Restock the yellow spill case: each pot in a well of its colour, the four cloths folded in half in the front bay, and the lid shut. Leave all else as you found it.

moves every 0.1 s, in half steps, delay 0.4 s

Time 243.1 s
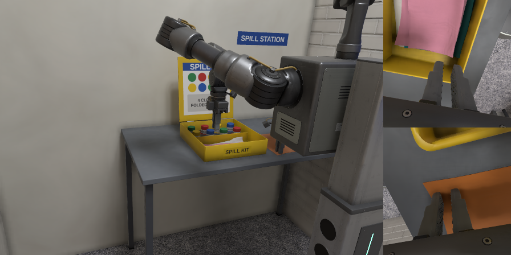C519 R611635561500600501465499594012e656539590 L532602542500600500535500406013e486507512

R501482496500500500540 L522504514500500500540
R504468506502500501530 L537504526500500500533
R512462515 L553504536
R525466530 L568504548
R536478543 L578504554
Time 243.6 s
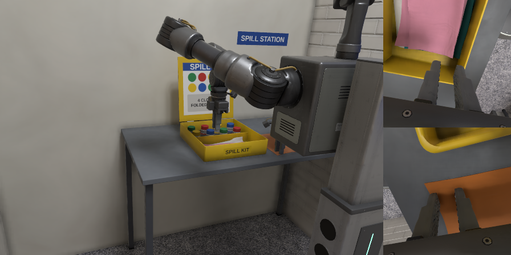C519 R611635560500600500465500594029e656539590 L533602542500600500535500406027e487507513

R543488556 L585504558e580500567
R550494563 L587502559e584498562
R553496566 L585502558e586502557
R553494566 L586502557
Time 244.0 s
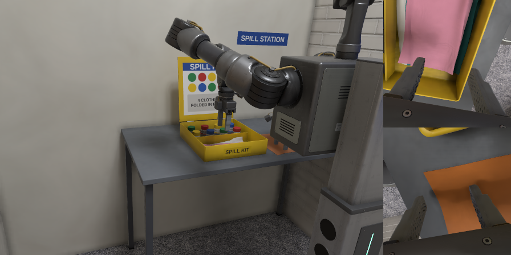C519 R614628563500600501465499594059e660533591 L543603549500600500535500406060e496507523

R553494566 L585502558
R551494565 L585502558
R553496566e557488495 L587502559
R553496566498500499500 L587502559
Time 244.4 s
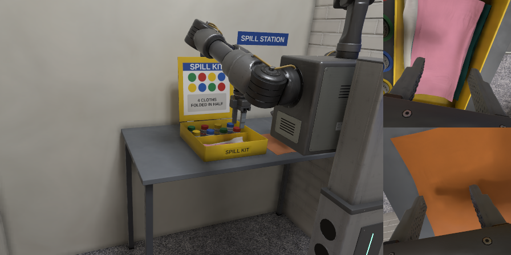C519 R624626575500600501465499594059e675531592 L561604561500600500535500406060e513507536

R550496563 L583504558e599510525
R547498558 L580508555
R540506548 L568522546
R529514536 L552538534
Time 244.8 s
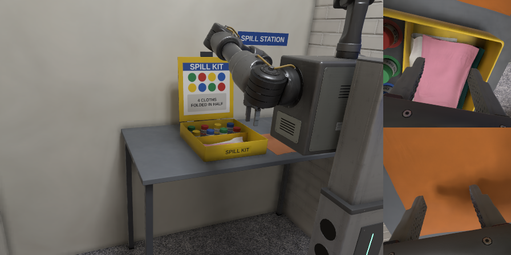C519 R635625589500600501465499594059e689529592 L580604574500600500535500406060e532510544

R515522523 L530554522
R507526511 L515564512
R501528503 L507568505
R500526500 L508562503
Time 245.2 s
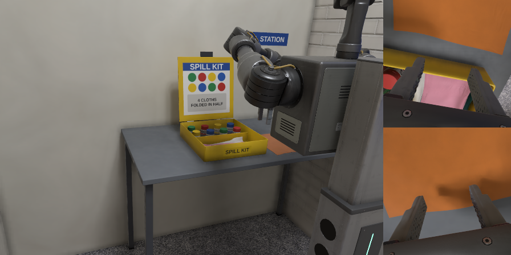C519 R645625601500600500465500594059e698528590 L597607585500600500535500406060e552514549

R501522498 L506550502
R500516500 L504536501
R498508499 L501520498
hold
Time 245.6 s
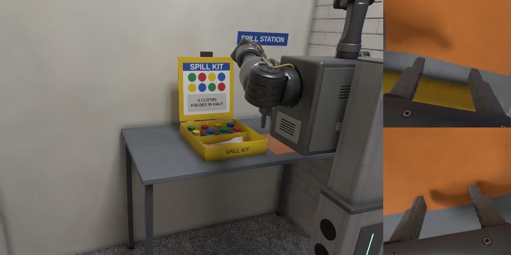C519 R648630604500600500465500594059e699532591 L602619588500600500535500406060e559524551

hold
L500498500
R500500500
R499504502
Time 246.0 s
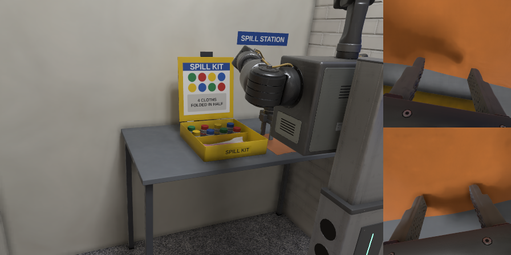C519 R648634604500600500465500594059e699535591 L603627588500600500535500406060e560530552

R501508503
R501510503
R501508503
hold
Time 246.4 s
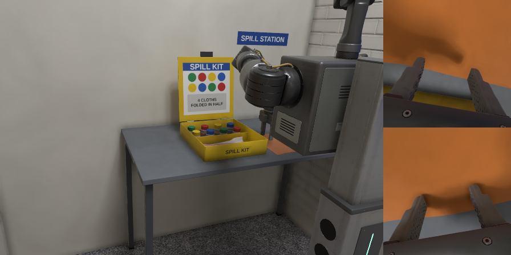C519 R647634604500600500465500594059e699535591 L602627588500600500535500406060e560530552

hold
hold
R499504502500500500497
hold
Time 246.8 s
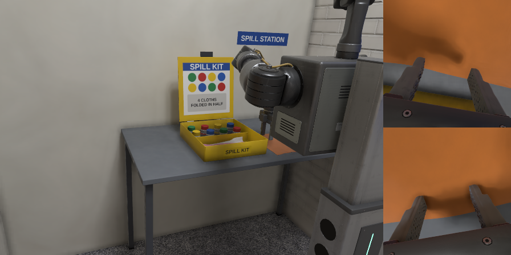C519 R648635604500600500465500594059e699536591 L602627588500600500535500406060e560530552

hold
R500504500500500500497
hold
R500504500500500500497
hold
R500504500500500500497
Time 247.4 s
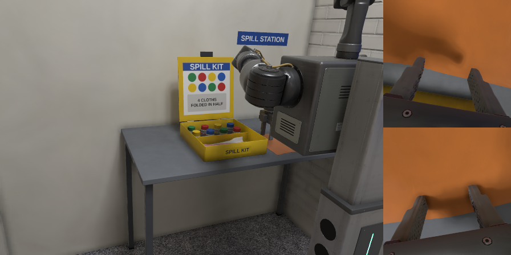C519 R648635605500600500465500594057e698536591 L602627588500600500535500406060e560530552

hold
R500504500500500500497
hold
R500504500500500500497
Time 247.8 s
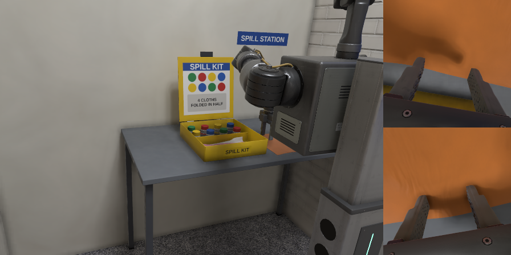C519 R647635605500600500465500594052e698536591 L602627588500600500535500406060e560530552

hold
R500504500500500500497
hold
R502504501500500500497
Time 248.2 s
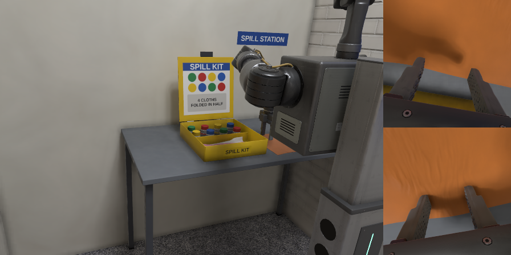C519 R647635605500600500465500594047e698536591 L602627588500600500535500406060e560530552

hold
R500504500500500500497
hold
R500504500500500500497
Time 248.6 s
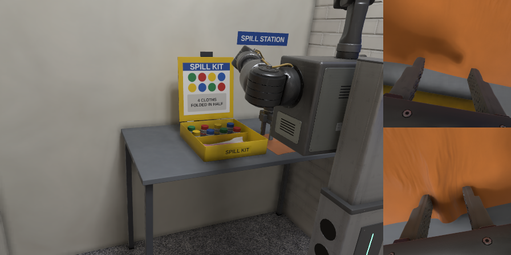C519 R647635605500600500465500594042e698536591 L602627588500600500535500406060e560530552

hold
R500504500500500500497
hold
R503504499500500500497
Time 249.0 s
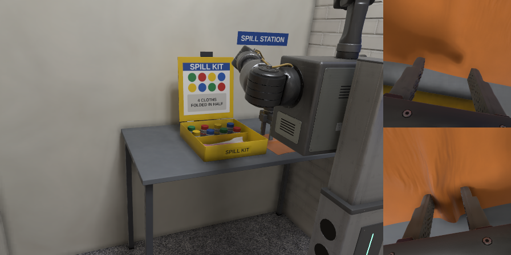C519 R647635605500600500465500594037e698536591 L602627588500600500535500406060e560530552

hold
R500504500500500500497
hold
R500504500500500500497
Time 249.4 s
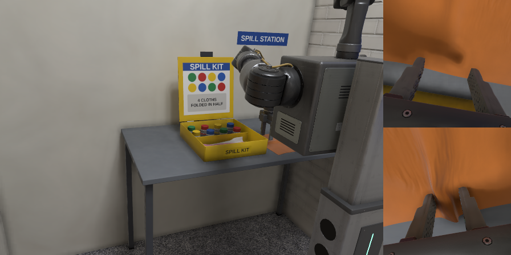C519 R647635605500600500465500594032e698536591 L602627588500600500535500406060e560530552

hold
R500504500499500502497
hold
R500504500500500500497
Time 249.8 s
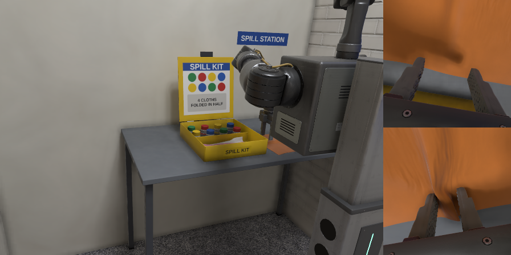C519 R647635605501600500465500594027e698536591 L602627588500600500535500406060e560530552

hold
R500504500500500500497
hold
R502504501500500500497
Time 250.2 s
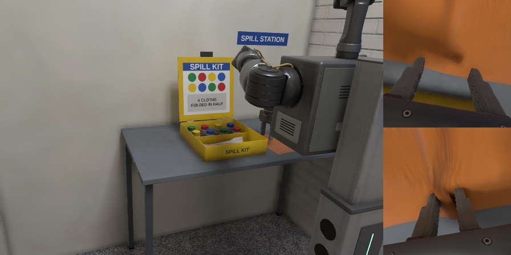C519 R647635605500600500465500594022e698536591 L602627588500600500535500406060e560530552

hold
R500504500500500500497
hold
R500504500500500500497
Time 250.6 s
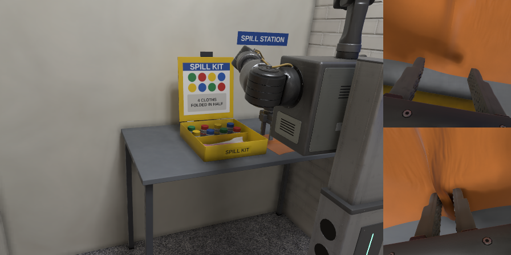C519 R647635605500600500465500594017e698536591 L602627588500600500535500406060e560530552

hold
hold
hold
hold
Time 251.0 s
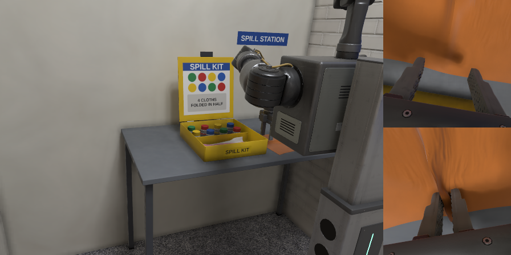C519 R647635605500600500465500594013e698536591 L602627588500600500535500406060e560530552

hold
R502504501500500500497
hold
hold
R501504498500500500497
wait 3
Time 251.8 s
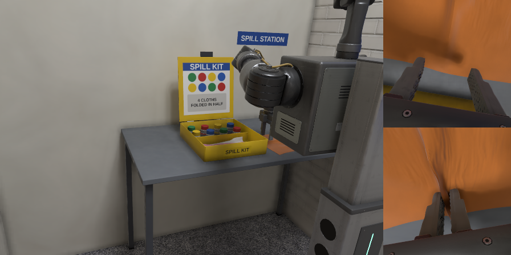C519 R647635605500600500465500594007e698536591 L602627588500600500535500406060e560530552

L501512503
L501524503
L501530503
L501528504
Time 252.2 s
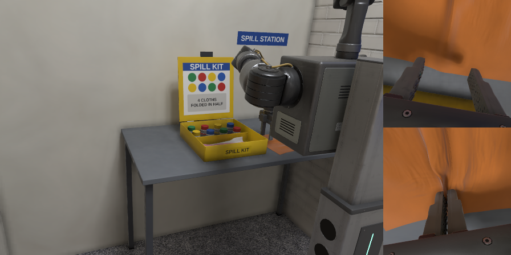C519 R647635605500600501465499593004e698536591 L602627588500600500535500406060e560530552

L501524504e504524501
L499516502e500520500
L500512500
L500510500
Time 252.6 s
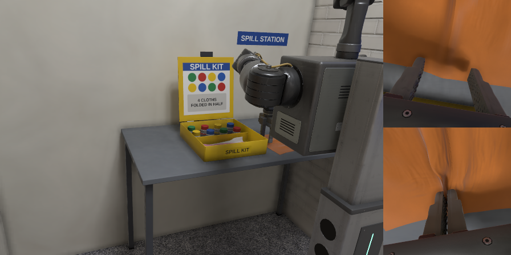C519 R647635605500600501465499593004e698536591 L602632588500600500535500406060e561533552

hold
hold
hold
L502504501500498500497
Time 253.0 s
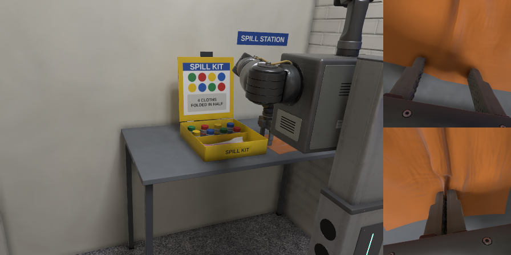C519 R647635605500600501465499594002e698535591 L602635589500600500535500406060e562537552

hold
L501504498500500500497
hold
L500504500500500500497
hold
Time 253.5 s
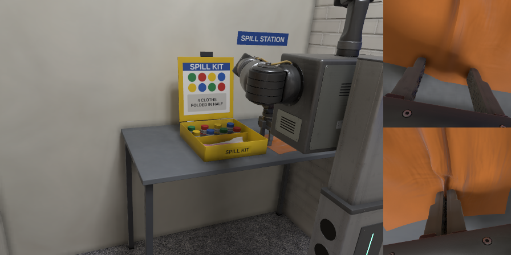C519 R647635605500600501465499594002e698535591 L602635589500600500535500406057e562538552

L500504500500500500497
hold
L500504500500500500497
hold
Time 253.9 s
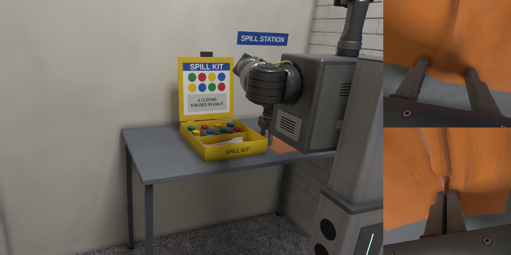C519 R647635605500600501465499594002e698535591 L602635589500600500535500406052e562538552

L500504500500500500497
hold
L500504500500500500497
hold
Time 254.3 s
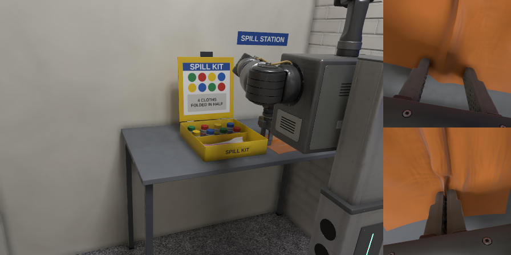C519 R647635605500600501465499594002e698535591 L602635589500600500535500406047e562538552

L500504500500500500497
hold
L499504502500500500497
hold
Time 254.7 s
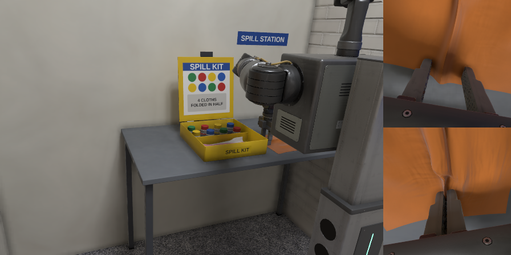C519 R647635605500600501465499594002e698535591 L602635589500600500535500406042e562538552

L500504500500500500497
hold
L500504500500502500497
hold
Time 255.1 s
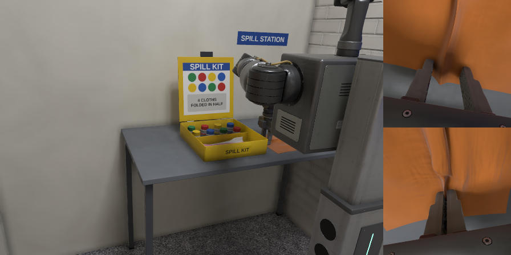C519 R647635605500600501465499594002e698535591 L602635589500600500535500406037e562538552

L500504500500500500497
hold
L500504500500500500497
hold
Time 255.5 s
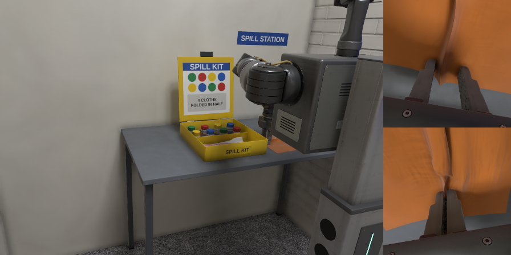C519 R647635605500600501465499594002e698535591 L602635589500600500535500406032e562538552

L499504502500500500497
hold
L500504500500500500497
hold
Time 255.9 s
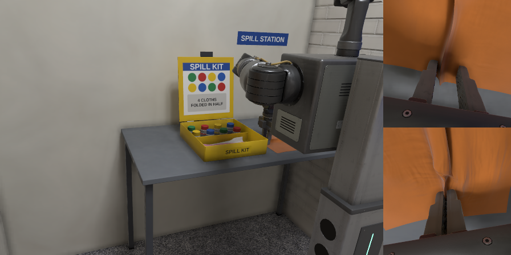C519 R647635605500600501465499594002e698535591 L602635589500600500535500406027e562538552

L500504500500500500497
hold
L500504500500500500497
hold
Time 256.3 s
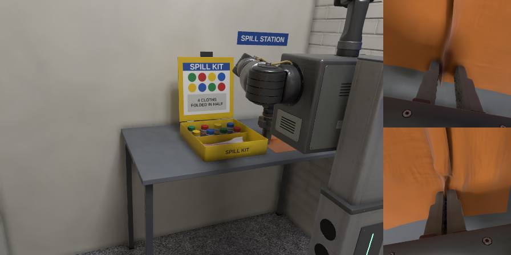C519 R647635605500600501465499594002e698535591 L602635589500600500535500406022e562538552

L499504502500500500497
hold
L500504500500500500497
hold
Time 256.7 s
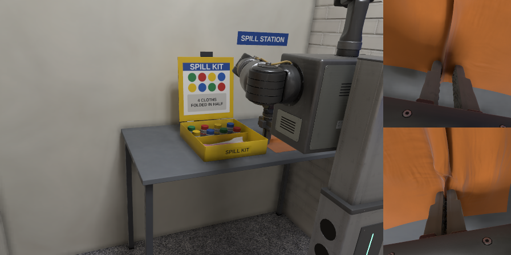C519 R647635605500600501465499594002e698535591 L602635589500600500535500406017e562538552

L500504500500500500497
hold
L500504500500500500497
hold
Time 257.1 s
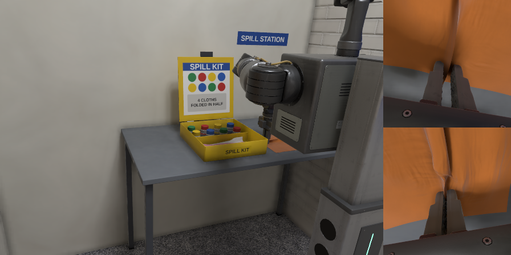C519 R647635605500600501465499594002e698535591 L602635589500600500535500406012e562538552

hold
hold
L501504498498500499497
R504502499 L501502498
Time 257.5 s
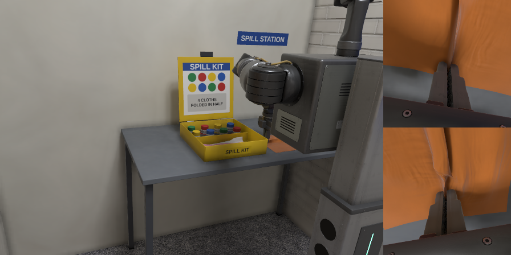C519 R647635605500600501465499594002e698535591 L602635589500600501535501406003e562538552

R504492499 L503490499
R503476499 L503476499500500500505
R500456500500500500497 L500456500
R498442499 L498442499
R498436499 L499434497
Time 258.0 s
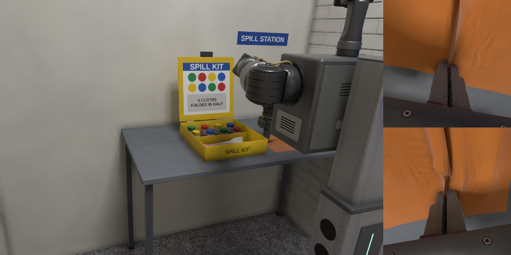C519 R647635605500600500465500594002e698535591 L602635589500600500535500406002e562538552

R499434502500500500505 L500434500
R501432503 L500434500
R500434500e507456492 L500436500
R498436499e503450491 L500436500
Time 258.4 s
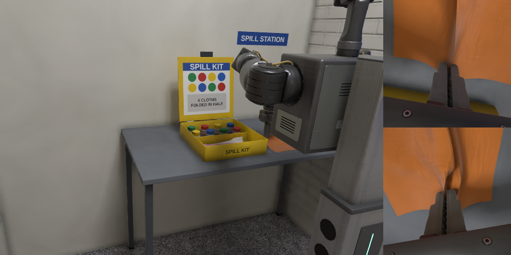C519 R648626605500600501465499594002e700530590 L602626589500600500535500406003e560532552

R500436500e498436487 L500434500
R500434500e495438485 L498434499
R500434500 L500436500
R500434500e501454485 L500436500e509446486
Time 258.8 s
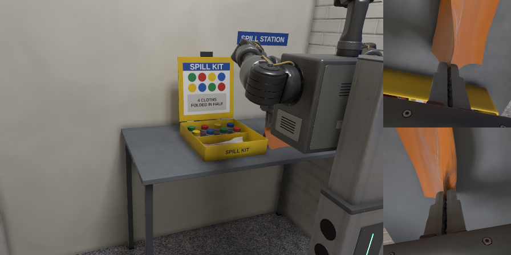C519 R648612605500600501465499594002e702521589 L603612589500600500535500406003e559523551

R499436502e496444482 L500436500e513436481
R499436502e495444479 L501434498e511442481
R500438500e499454480 L501438498
R500448500 L498448499500500500500
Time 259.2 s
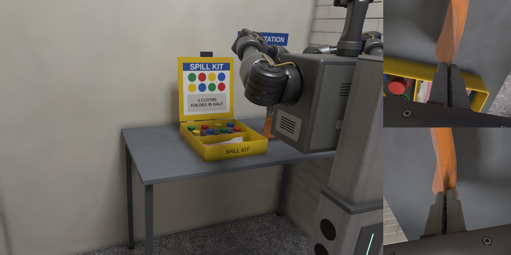C519 R647598605500600501465499594002e702510586 L602598589500600500535500406003e558514549

R499464502 L499464502
R499482502 L499482502
hold
L500500500
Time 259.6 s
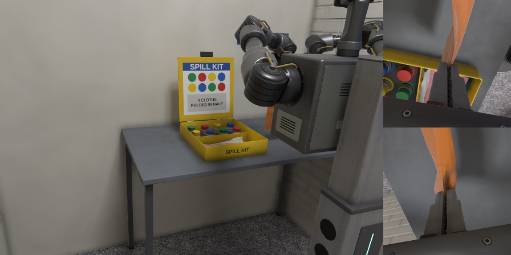C519 R648585605500600501465499594002e702499582 L603585589500600500535500406003e560502545

hold
hold
hold
hold
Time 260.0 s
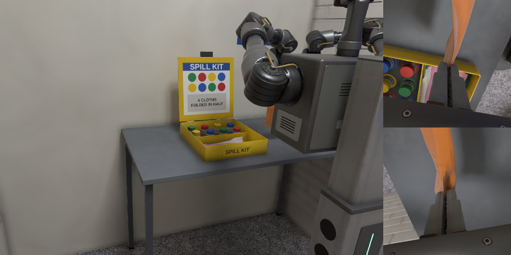C519 R648581606500600500465500594002e702496581 L602581589500600500535500406003e561499544

hold
hold
hold
hold
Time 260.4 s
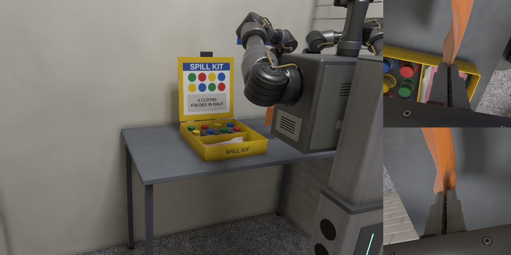C519 R647581606500600500465500594002e702496581 L603581589500600500535500406003e561499544

hold
hold
hold
hold
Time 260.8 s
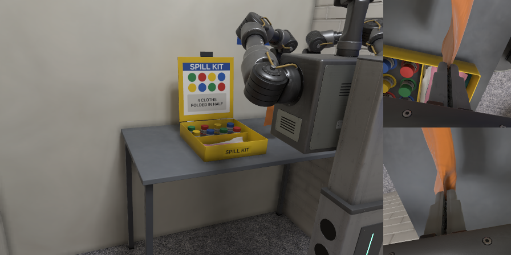C519 R647581606500600500465500594002e702496581 L602581589500600500535500406003e561499544

R487496495e486494493 L488496498e493494491
R473492492e472482490 L473492492e479482486
R456488486e460480494 L456486486e461478486
R444484484e453482500 L442482483e445478487
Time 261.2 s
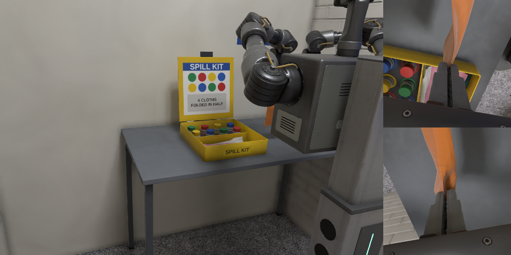C519 R648581606500600500465500594002e702496581 L602581589500600500535500406003e561499544

R437488481 L435488481e436484488
R432490482 L433492480e435486485
R426494480 L429494479
R423498477 L423496477
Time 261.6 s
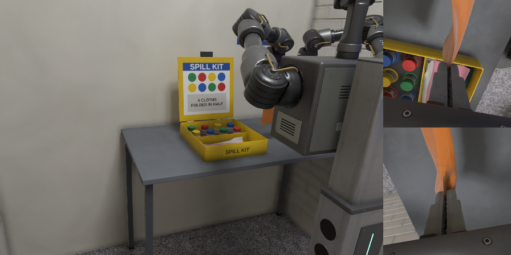C519 R641580604500600500465500594002e697493580 L596579587500600500535500406003e556496542

R422498476 L422498476
R420498475 L420500475
R420500475 L420500475
R422502474e427500491 L422500476e437492469
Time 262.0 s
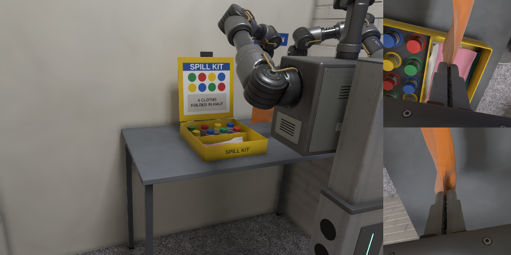C519 R627578600500600500465500594002e685492580 L582578583500600500535500406003e542493539

R422500474e426498486 L422500476e440490466
R422498476e428502482 L422498474
R422500476e426506482 L422498474
R422500476e427508478 L422500476
